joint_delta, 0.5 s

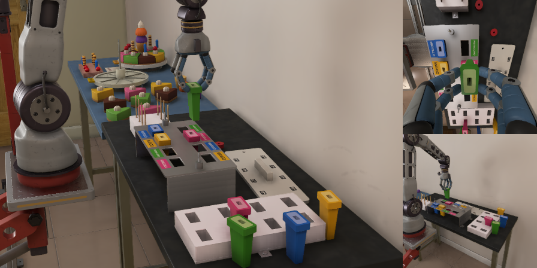R joints -6 5 118 -1 57 7, 694 44 242, 1 -1 -100, 100 0 1, 28, tips 18 -22 147, 18 22 146, -18 21 146, -18 -23 146. Torso joints 413. Camera 222 -1509 698, 28 89 -35, 95 -31 -1

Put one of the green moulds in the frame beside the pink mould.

R431519543505438566485t500513495i500482494m500482493r500518494
